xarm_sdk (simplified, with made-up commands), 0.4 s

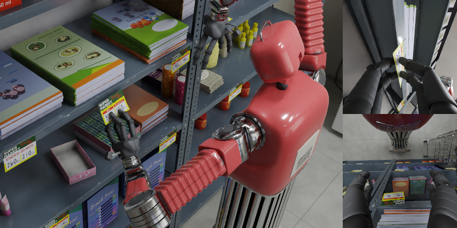R 291 1 1357, 0 0 -100, 0 100 0, 126, tips 18 -74 147, 18 74 147, -18 74 147, -18 -74 147. L 408 353 1228, 70 -24 67, -70 -10 70, 0, tips 18 3 144, 18 -6 146, -18 -4 146, -18 5 145. Camera -472 1240 2294, 45 -62 -64, -76 -64 8
right.set_servo_cartesian([291.1, 0.7, 1356.6, 180.0, -0.2, 179.9])
right.set_gripper_position(850)
right.move_thumb(18.4, -73.9, 146.7)
right.move_index(18.4, 73.7, 146.7)
right.move_middle(-18.4, 73.7, 146.7)
right.move_ring(-18.4, -73.7, 146.7)
left.set_servo_cartesian([407.5, 352.7, 1227.7, 46.5, -14.1, 84.0])
left.set_gripper_position(0)
left.move_thumb(18.4, 3.4, 144.0)
left.move_index(18.4, -6.0, 146.1)
left.move_middle(-18.4, -4.3, 145.7)
left.move_ring(-18.4, 5.2, 145.2)

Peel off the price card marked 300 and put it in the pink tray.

right.set_servo_cartesian([290.9, 0.7, 1356.6, 180.0, -0.1, 179.9])
right.move_ring(-18.4, -73.6, 146.7)
left.set_servo_cartesian([398.7, 352.4, 1228.4, 48.8, -13.7, 83.4])
left.move_thumb(18.4, -24.1, 124.5)
left.move_index(18.4, 38.2, 107.6)
left.move_middle(-18.4, 38.2, 107.5)
left.move_ring(-18.4, -37.6, 109.1)
